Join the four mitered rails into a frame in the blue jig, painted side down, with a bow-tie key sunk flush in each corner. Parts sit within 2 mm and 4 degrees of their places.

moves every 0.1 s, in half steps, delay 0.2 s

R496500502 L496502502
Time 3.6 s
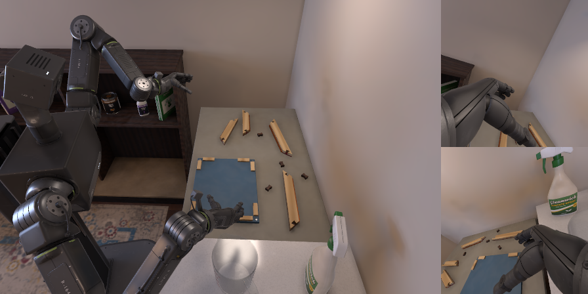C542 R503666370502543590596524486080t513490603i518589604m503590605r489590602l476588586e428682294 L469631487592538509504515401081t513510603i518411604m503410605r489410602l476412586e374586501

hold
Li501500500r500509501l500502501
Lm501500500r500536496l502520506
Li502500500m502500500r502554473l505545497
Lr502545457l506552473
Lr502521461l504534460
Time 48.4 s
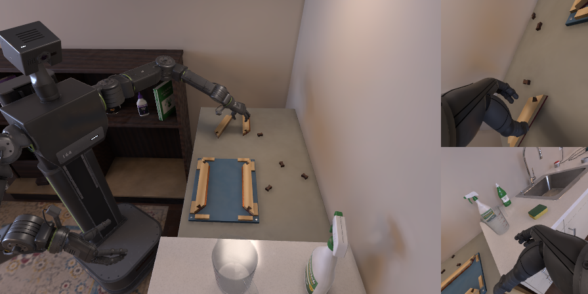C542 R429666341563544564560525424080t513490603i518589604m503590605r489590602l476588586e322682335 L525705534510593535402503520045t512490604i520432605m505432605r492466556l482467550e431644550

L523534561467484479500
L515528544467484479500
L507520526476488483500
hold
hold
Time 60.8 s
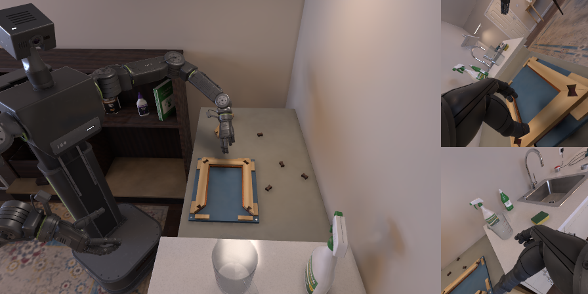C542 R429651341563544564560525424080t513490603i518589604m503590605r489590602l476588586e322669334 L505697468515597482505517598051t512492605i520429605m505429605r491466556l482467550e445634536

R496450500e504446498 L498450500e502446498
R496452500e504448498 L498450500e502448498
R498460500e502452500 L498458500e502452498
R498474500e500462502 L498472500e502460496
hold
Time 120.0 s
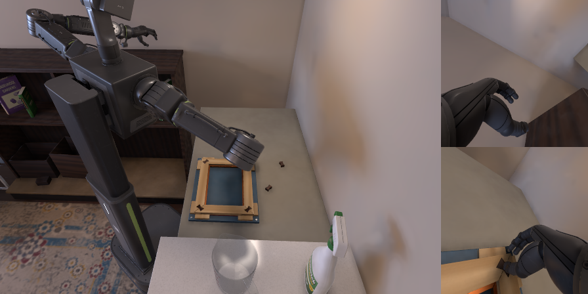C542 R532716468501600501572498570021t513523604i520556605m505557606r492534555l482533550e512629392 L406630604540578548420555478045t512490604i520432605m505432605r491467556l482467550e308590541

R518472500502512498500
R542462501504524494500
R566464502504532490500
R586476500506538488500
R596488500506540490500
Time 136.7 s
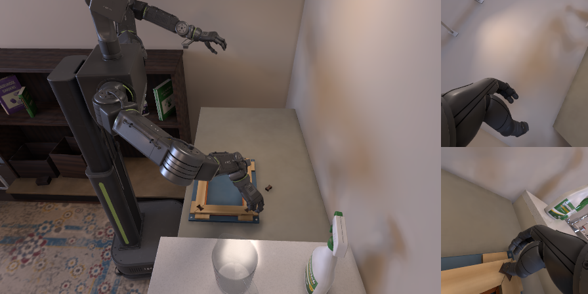C542 R532712401504600499571496430022t512521605i520556605m506556605r492534555l482533550e469624369 L498630572563578507427556540045t512490604i520432605m505432605r491467556l482467550e378585591

R567504612502502498500e567532636
R565520606502500510500
R554532591502500516500
R538540569502500516500
R521536545
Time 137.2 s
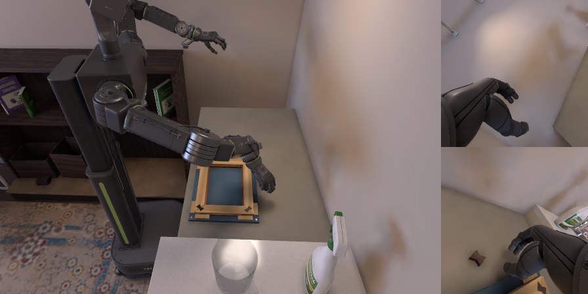C542 R547712423506600499571495429022t512521604i520556605m506556605r492534555l482533550e480626388 L498630573563578507427556540045t512490604i520432605m505432605r491467556l482467550e378585591

R508524520500500504500
hold
hold
hold
hold
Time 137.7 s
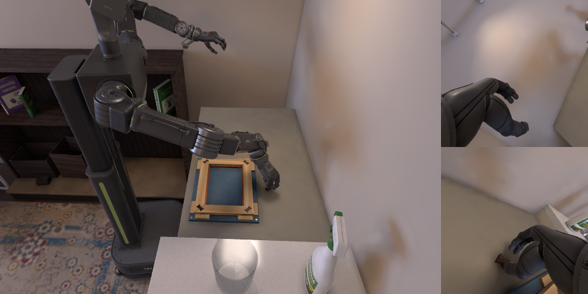C542 R551717431500600499571500429022t512521604i520556605m506556605r492534555l482533550e483632402 L498630573563578506427556540045t512490604i520432605m505432605r491467556l482467550e377585591

R492500498
hold
R492508498
R490522500502500500500
R490530502
R490524500
R492516498
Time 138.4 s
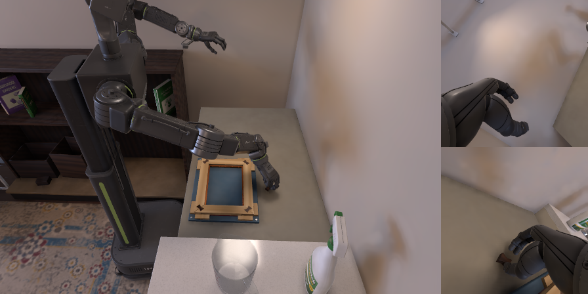C542 R551720432500600500571500429022t512521604i520556605m506556605r492534555l482533550e483633402 L498630573563578506427556540045t512490604i520432605m505432605r491467556l482467550e377585591

R490510500
R490508500500498502500
hold
hold
hold
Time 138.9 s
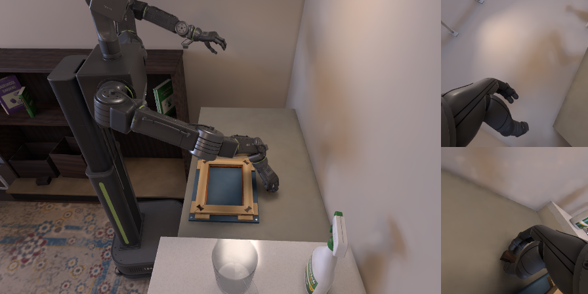C542 R551723432500600500570500429022t512521604i520556605m506556605r492534555l482533550e482636404 L498630573563578506427556540045t512490604i520432605m505432605r491467556l482467550e377585591

R488500502t500504500i500495500m500495500
hold
Ri500495500m500495500
Rt500503500i500495500m500495500
Rt500503500i500495500m500495500
Rt500503500i500495500m500495500
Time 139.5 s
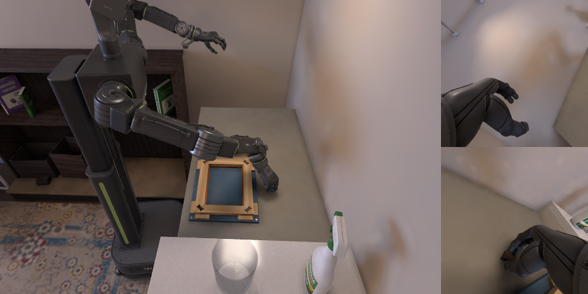C542 R551723432500600500570500429014t512525604i520552605m506552605r492534555l482533550e482636404 L498630573563578506427556540045t512490604i520432605m505432605r491467556l482467550e377585591

Rt500499500i500497500m500499500
Rt501505499i499498499m499498499l500500499
Rt501510497i499497498m499496497r500500498l500500498
Rt502514496i499496498m499495497
Rt501512496r500500497l501500498
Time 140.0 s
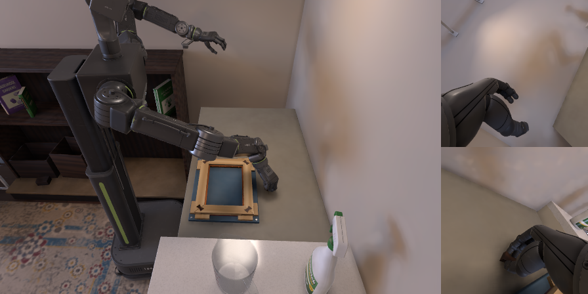C542 R551723432500600500570500429010t512525605i520547606m506548606r492534555l482533550e482636404 L498630573563578506427556540045t512490604i520432605m505432605r491467556l482467550e378585591

Ri499494498m500494498l501500498
Rt501511497r500500498
Rr500500498l500500498
hold
Rr500500498l500500498
